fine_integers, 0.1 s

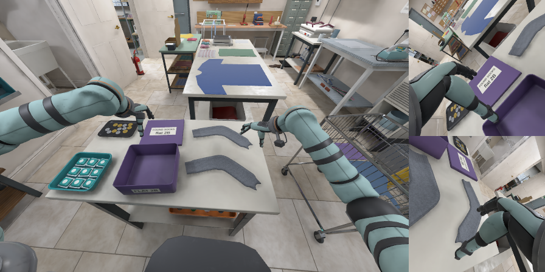R 541 -152 104, 9 6 -99, 62 78 10, 81, tips 13 -10 103, 18 89 104, 3 90 105. L 491 270 194, 0 0 -100, -100 0 0, 81, tips 13 10 103, 18 -89 104, 3 -90 105. Base. Head 6 41. Camera 125 9 543, 68 7 -73, 10 -100 -1
54051,-15185,10425,10183,29043,1309,8060,1270,-1042,10328,1782,8903,10426,340,8966,10526,49104,27036,19408,22206,-22184,-4,8060,1268,1032,10331,1783,-8904,10426,342,-8954,10525,0,0,0,988,7199

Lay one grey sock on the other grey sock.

53269,-15968,10070,10194,29426,1081,8060,1258,-1031,10331,1784,8896,10429,337,8961,10529,49113,27049,19416,22209,-22184,-6,8060,1268,1032,10331,1783,-8904,10426,342,-8954,10525,2,10,2,989,7199
